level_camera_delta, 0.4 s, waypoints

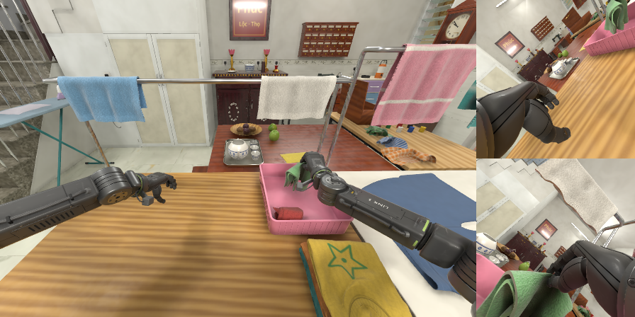R 258 377 575, 1 62 79, 0 -79 62, 2, tips 9 27 105, 19 40 105, 2 42 107, -11 41 103, -23 40 92. L -239 416 439, 9 97 24, -33 26 -91, 45, tips 12 -11 104, 18 -67 105, 4 -68 105, -11 -68 102, -24 -70 92. Base. Head 0 32. Camera 1329, 0 53 85, 100 0 0

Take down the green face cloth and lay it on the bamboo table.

R460500499500500500498t508536482i496482489m503487493r501498499l500500500 L500500500500500500500t500500500i500500500m500501500r500500500l500500500 B501470499 E500500
